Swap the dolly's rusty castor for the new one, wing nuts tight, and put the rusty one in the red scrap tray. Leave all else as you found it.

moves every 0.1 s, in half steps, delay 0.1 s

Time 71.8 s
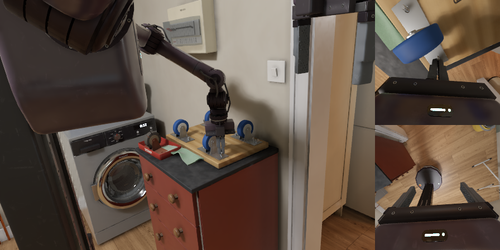C519 R550522348500600500523500403110e518448281 L522618492500600500600500497003e464503505

hold
hold
hold
L498496500
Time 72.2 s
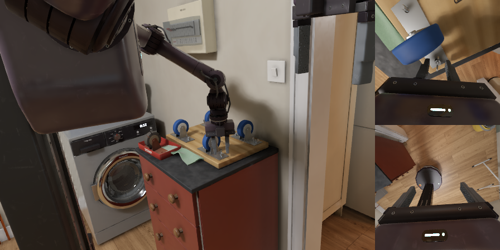C519 R550522348500600500522500403110e518448281 L522618492500600500600500497042e464503505

L506498513
L517500528
L527500526e531500491
L536498518
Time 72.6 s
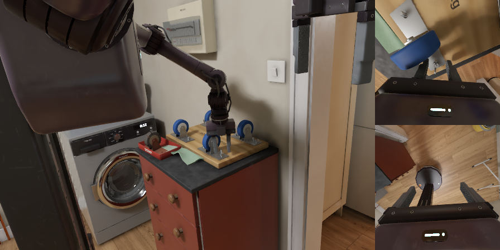C519 R549522348500600500522500403110e518448280 L523618495500600500600500497042e465503505

L540498499
L537498480
L523496454
L503496435
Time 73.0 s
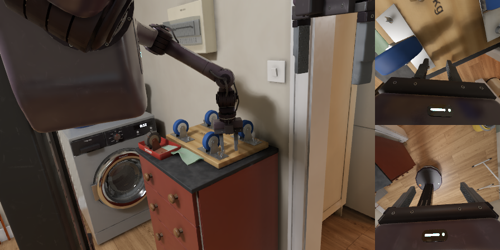C519 R550522348500600500523500403110e518448280 L531619496500600500600500497043e472504502

L480498442
L462498466
L454498494
L456500516
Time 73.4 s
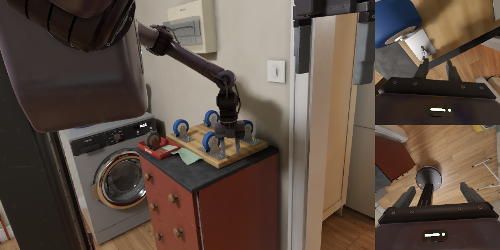C519 R550523348500600500522500403110e518448280 L529618486500600500600500497042e471504503

L471500543
L490500562
L516498556
L534498531
